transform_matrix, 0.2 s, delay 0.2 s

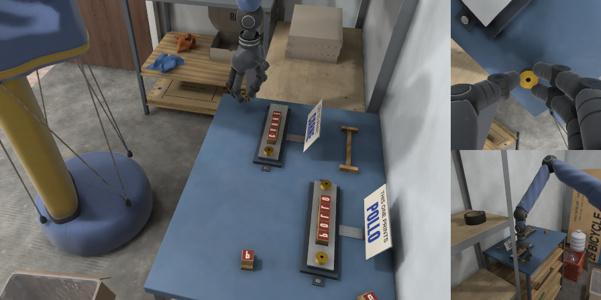R 558 -507 46, 0 1 -100, -100 -8 0, 14, tips 0 -19 176, 15 18 177, -15 18 177. Base. Camera 34 -1345 761, 33 63 -70, 88 -47 -1
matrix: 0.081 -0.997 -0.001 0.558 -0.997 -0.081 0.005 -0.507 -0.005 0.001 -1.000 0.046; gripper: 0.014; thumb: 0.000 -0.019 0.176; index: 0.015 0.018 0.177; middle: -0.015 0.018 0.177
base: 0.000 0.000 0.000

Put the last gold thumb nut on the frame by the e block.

matrix: 0.475 -0.880 -0.014 0.570 -0.880 -0.475 0.004 -0.526 -0.010 0.010 -1.000 0.093; gripper: 0.000; thumb: 0.000 0.006 0.164; index: 0.015 -0.001 0.170; middle: -0.015 -0.002 0.169
